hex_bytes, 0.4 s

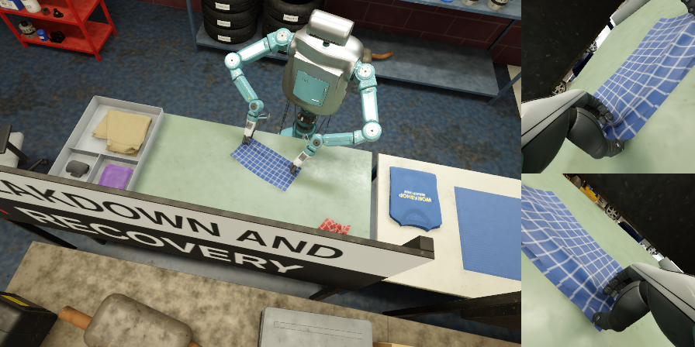R 6 1564 1048, -1 100 -3, -46 -3 -89, 38, tips 15 21 124, 21 73 125, 4 74 125. L 286 1563 858, -3 100 -2, 71 3 70, 39, tips 15 -20 124, 21 -74 125, 4 -74 125. Base. Camera 1585, 4 89 46, 100 -5 0

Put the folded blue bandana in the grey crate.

8037E77B08008008008A58008008008008008008008008007FE80F7B080080080089A800800800800800800800800800800800800
